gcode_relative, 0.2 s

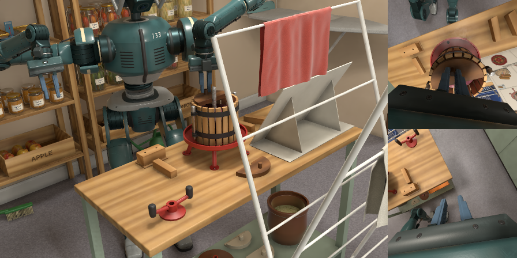R 342 -348 282, 40 7 -91, 18 -98 0, 26. L 390 174 245, 1 -1 -100, 12 99 -1, 13. Base. Camera 1794 -238 768, -88 23 -42, 27 96 -5

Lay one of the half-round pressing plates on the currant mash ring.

T2 G91 G1 X-1.2 Y-0.4 Z-6.6 A0.0 B0.0 C0.0 S0.2
